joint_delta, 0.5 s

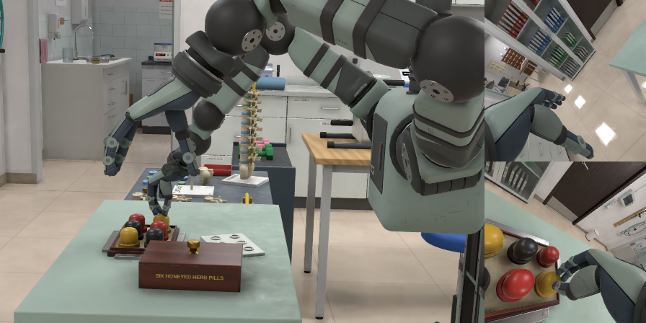R joints 130 7 1 100 24 2 25, 567 -319 63, -1 -1 -100, 79 -61 0, 9, tips 12 28 104, 20 50 106, 5 48 104, -8 34 56. L joints 167 61 41 102 74 -15 -54, 468 377 309, 0 0 -100, -100 0 0, 81, tips 13 10 103, 18 -89 104, 3 -89 105, -11 -90 102. Torso joints 675. Base. Camera 329 1215 482, 3 -98 -19, -100 -4 3

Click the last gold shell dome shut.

R481501500490497505501501t500500500i500500500m501503502r500500500 L491492501494494499502500 B500500500
